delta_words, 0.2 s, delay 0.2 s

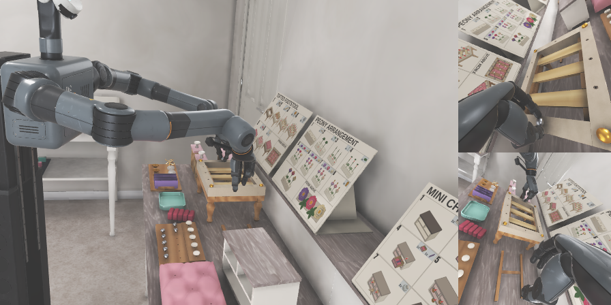R 70 506 1216, 0 100 0, 30 0 95, 42, tips 17 17 124, 26 76 124, 6 76 125, -13 40 66. L 25 590 1703, 4 100 9, -79 -2 61, 6, tips 16 -30 123, 25 -60 125, 6 -45 63, -14 -43 57. Base. Camera 759, 3 32 95, 100 -8 0

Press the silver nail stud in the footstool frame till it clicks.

R right 0 open 1t500500500i500500500m500499500r500501499 L left 11 up 13 away 12 open 8t500505500i501493499m500502507r500502507 B500500500
